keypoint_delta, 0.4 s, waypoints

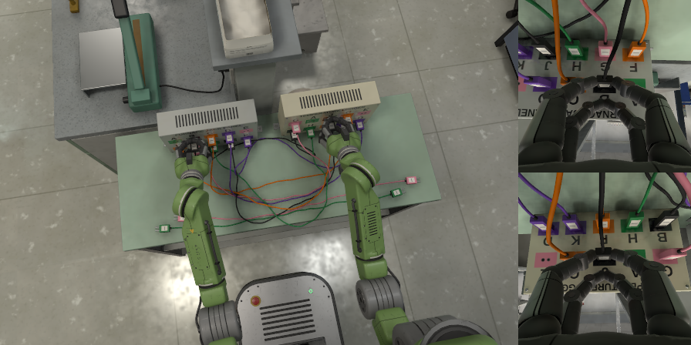R 224 1046 421, -12 60 79, -99 0 -14, 17, tips 18 -17 146, 18 15 146, -18 4 147, -18 -5 147. L -194 1045 353, -12 61 79, -99 0 -15, 18, tips 19 17 146, 18 -17 146, -18 -6 146, -18 5 146. Base. Camera 2014, 0 97 25, 100 0 0

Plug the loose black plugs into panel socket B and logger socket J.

R503528480480438532509439536t500524488i500467482m500465475r500536476 L503529480510439536480439532t500487495i500519493m500517491r500483491 B500500500
